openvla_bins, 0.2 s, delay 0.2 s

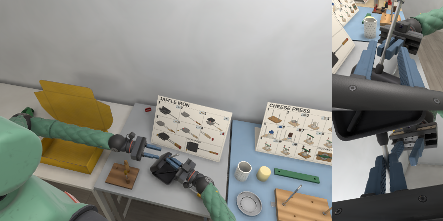R 16 241 1119, -79 -53 32, -61 58 -55, 8. L -40 207 1102, 97 22 -10, -24 78 -57, 32. Base. Camera 1136, -1 -70 -72

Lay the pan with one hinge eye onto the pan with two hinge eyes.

128 128 128 128 128 128 0 147 128 119 129 135 128 75 128 128 128
